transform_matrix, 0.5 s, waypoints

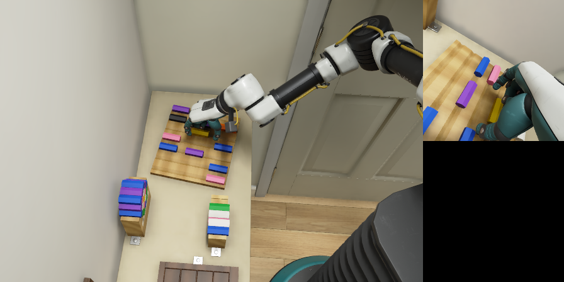R 337 -567 71, 3 5 -100, 87 -49 0, 42, tips 15 8 125, 15 86 126, 6 43 74, -10 41 66, -22 39 60. Camera 533 33 1040, -19 -50 -85, -95 32 2
matrix: 0.494 0.869 0.031 0.337 0.868 -0.495 0.051 -0.567 0.060 0.002 -0.998 0.071; gripper: 0.042; thumb: 0.015 0.008 0.125; index: 0.015 0.086 0.126; middle: 0.006 0.043 0.074; ring: -0.010 0.041 0.066; little: -0.022 0.039 0.060

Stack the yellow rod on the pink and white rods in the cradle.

matrix: 0.516 0.856 0.031 0.331 0.855 -0.517 0.045 -0.604 0.054 0.003 -0.999 0.057; index: 0.015 0.086 0.125; ring: -0.010 0.040 0.066; little: -0.021 0.039 0.060
